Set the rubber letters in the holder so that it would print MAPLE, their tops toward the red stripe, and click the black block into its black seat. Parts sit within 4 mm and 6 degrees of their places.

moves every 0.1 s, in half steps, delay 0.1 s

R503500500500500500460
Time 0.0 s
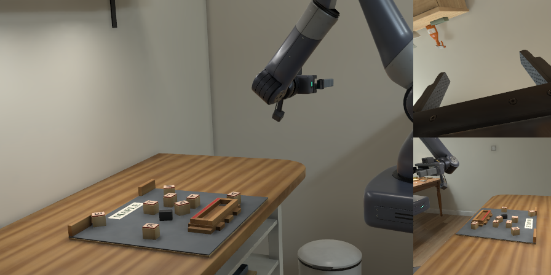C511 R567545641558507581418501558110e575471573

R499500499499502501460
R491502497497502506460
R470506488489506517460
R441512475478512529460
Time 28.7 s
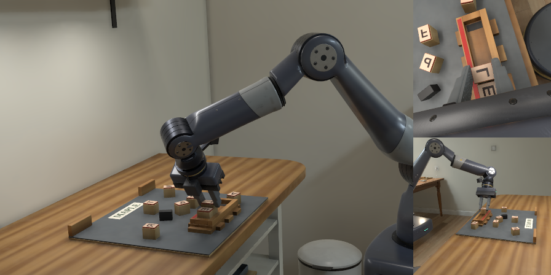C511 R493608573524581554591500459031e554522548

R500502497
R500500494
hold
R501498499
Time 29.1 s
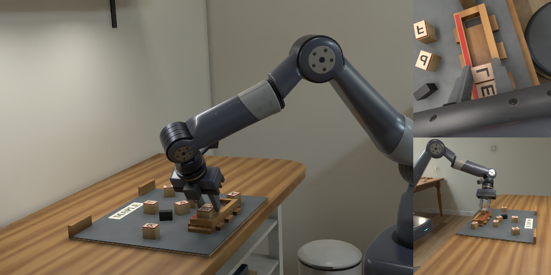C511 R493609572524581553591500459031e553522547

hold
hold
R501498501499500501512
hold
R503498500500500500500
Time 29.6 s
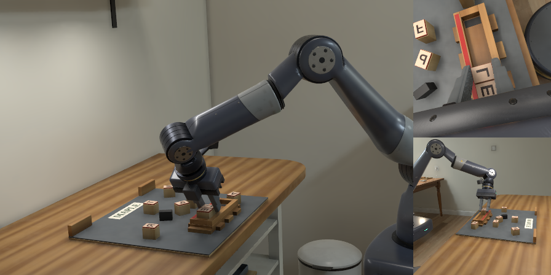C511 R493609572524581553591500459035e553522547

hold
R501492501
R501482501
R501470501500498500500
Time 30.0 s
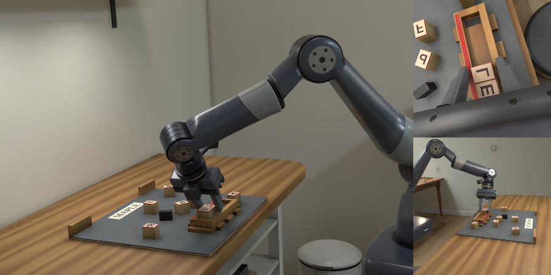C511 R493609572524581553591500459043e554522547

R500460503500494500500
R493462510500482500500
R484478520499466501500
R475492529499450501500
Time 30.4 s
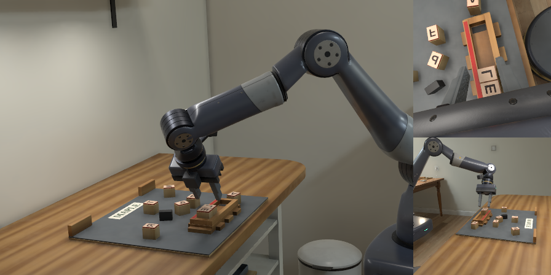C511 R492602573521581555594500465043e557519548

R469496534500436500500
R466498536500428500500
R464500538499428501500
R467502535499434501500
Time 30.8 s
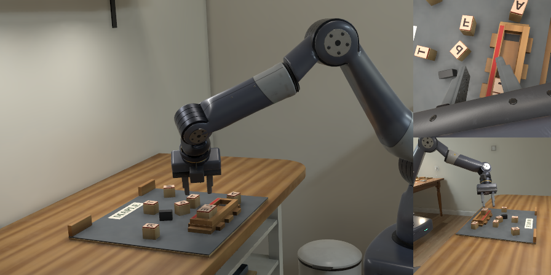C511 R485601580495581558600500510043e563514550

R473506526499444501500
R481508518499460501500
R492508512500478500500
R497506506
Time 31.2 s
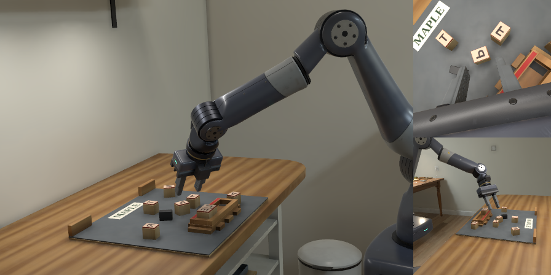C511 R479602586471581550587500550043e568510555

hold
R501500501499500501500
hold
hold
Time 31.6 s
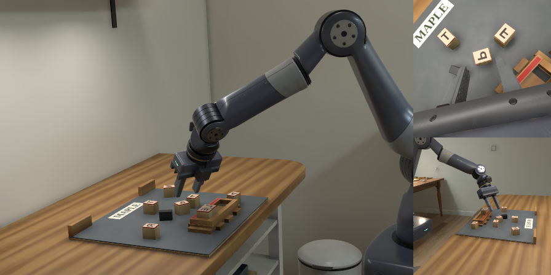C511 R478603587469581549585500553043e568510555

hold
R501502501
R499508504501498501500
R493520513
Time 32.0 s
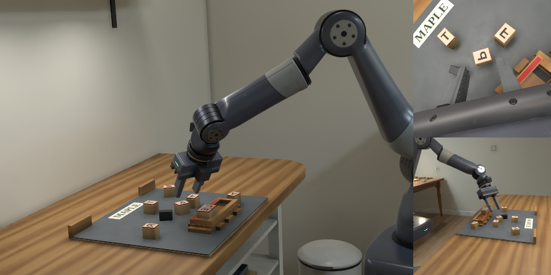C511 R478604587469581549585500553043e568510555

R489532520
R487536523
R489534523
R492522517
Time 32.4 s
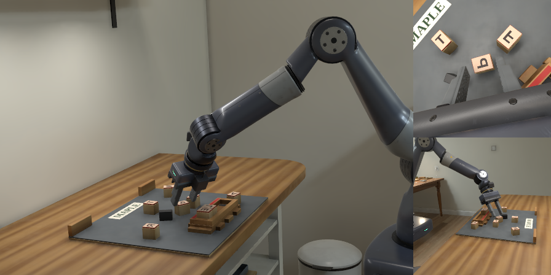C511 R475611591468581549584500554043e563513557

R496510507
R500502503
hold
hold
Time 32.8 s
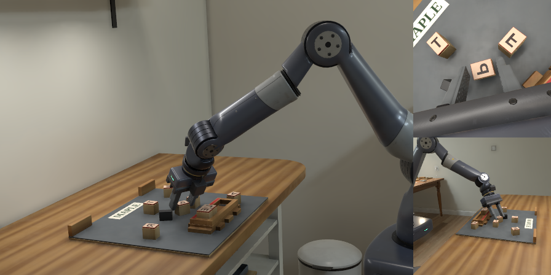C511 R474613593468581549584500554043e561516558

hold
R501498501501500499477
hold
hold
hold
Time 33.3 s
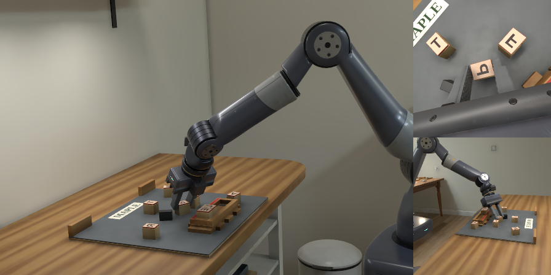C511 R474613593469581550584499554031e561516558

hold
hold
R503492500
R503482500
R503464500
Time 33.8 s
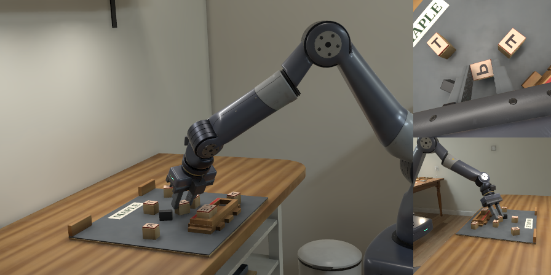C511 R474612593469581550584499554030e561516558

R503440500499498501500
R504436498499490501500
R507452496500476500500
R512476493500460500500
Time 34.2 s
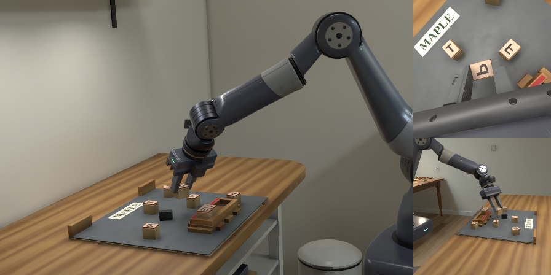C511 R474601592466581547581500559030e566511558

R519490488500444500500
R521496484499436501500
R519498485499440501500
R518498487500444500500
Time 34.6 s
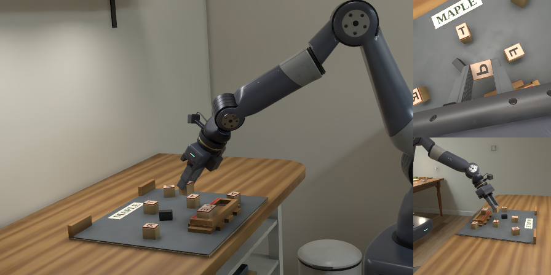C511 R478599589449581529550500587030e576505560

R518500487500446500500
R518498487500450500500
R517498488500450500500
R518498487500446500500
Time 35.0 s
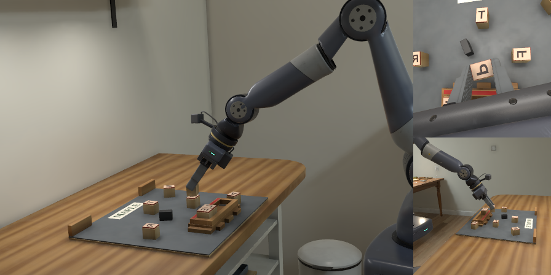C511 R482599587442581508513500599030e582503563

R521498484500440500500
R522498482499436501500
R523498481499430501500
R526496481499426501500
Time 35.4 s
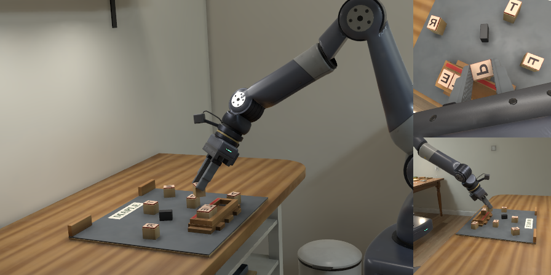C511 R486599583445581481468500595030e583503567

R526496481499426501500
R528498482499428501500
R528500485501432501500
R524502487501442501500
